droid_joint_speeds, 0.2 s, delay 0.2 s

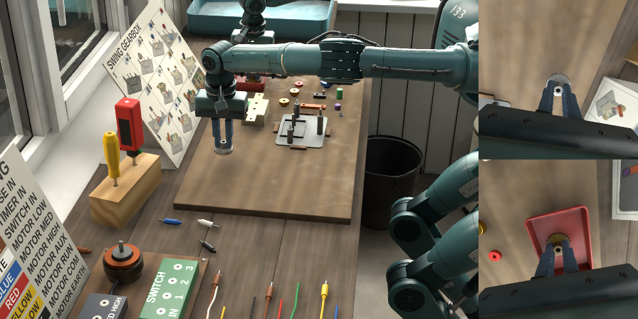R joints 85 27 -94 53 91 -82 -64, 611 -240 44, 0 1 -100, 100 0 0, 15. L joints 99 18 -118 52 -67 76 119, 610 178 77, -1 0 -100, 100 -1 -1, 15. Torso joints 292. Base. Camera 288 1635 973, 16 -83 -54, -98 -18 -2

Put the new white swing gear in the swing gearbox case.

[0.00, 0.00, 0.00, 0.00, 0.00, 0.00, 0.00, 1.00, 0.01, -0.01, 0.01, -0.01, 0.00, 0.02, 0.00, 1.00, 0.000, 0.000, 0.000, 0.00]
